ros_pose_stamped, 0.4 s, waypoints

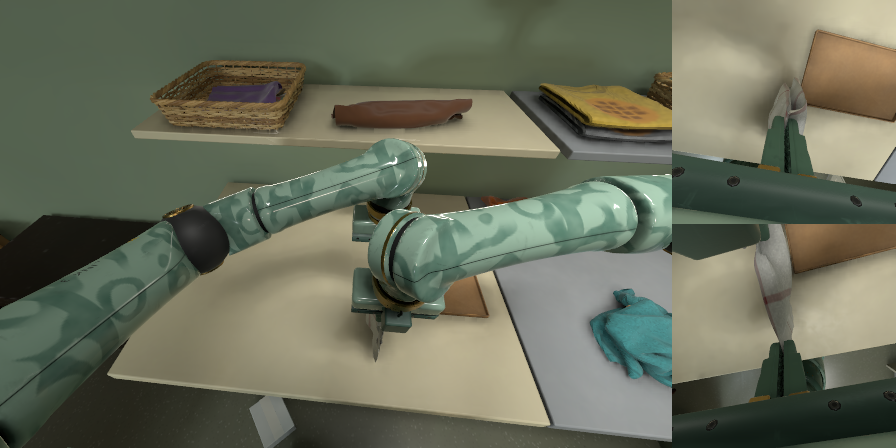R 334 -50 1001, 17 1 -99, 1 -100 -1, 3. L 454 -47 988, 0 -3 -100, 0 -100 3, 3. Base. Head 6 46. Camera 136 8 1407, 69 7 -72, 10 -99 0
right_pose: {position: {x: 0.3337, y: -0.0503, z: 1.0006}, orientation: {x: -0.996, y: -0.006, z: -0.085, w: 0.006}}
right_gripper: {position: 0.0028}
left_pose: {position: {x: 0.4544, y: -0.0474, z: 0.9879}, orientation: {x: 1.000, y: -0.001, z: 0.001, w: 0.013}}
left_gripper: {position: 0.0027}
base: {forward: 0.0000, left: 0.0000, turn_left: 0.000}
head: {pan: 0.101, tilt: 0.800}

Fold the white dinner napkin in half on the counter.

right_pose: {position: {x: 0.3343, y: -0.0433, z: 0.9847}, orientation: {x: -0.996, y: -0.003, z: -0.087, w: -0.019}}
right_gripper: {position: 0.0000}
left_pose: {position: {x: 0.4550, y: -0.0408, z: 0.9720}, orientation: {x: 0.999, y: 0.000, z: 0.004, w: 0.040}}
left_gripper: {position: 0.0000}
